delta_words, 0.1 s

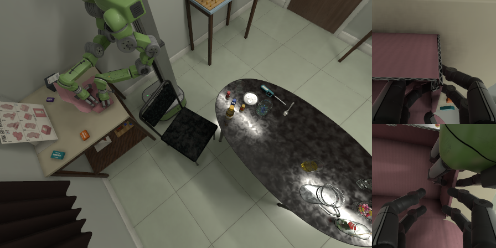R -865 997 589, 7 100 -7, 73 -10 -68, 38, tips 18 -22 147, 18 32 147, -18 22 147, -18 -23 147. L -810 1054 588, -40 87 -31, 62 0 -79, 7, tips 18 13 145, 18 -10 144, -18 -9 143, -18 12 145. Base. Camera 1092, -12 93 34, 99 13 0

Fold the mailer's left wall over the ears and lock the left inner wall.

R left 2 up 7 away 2 ccw 13 tipleft 1 close 5t500506500i500500500m500493499r500506500 L right 0 close 7t500498499i500505498m500504499r500493497 B500500500
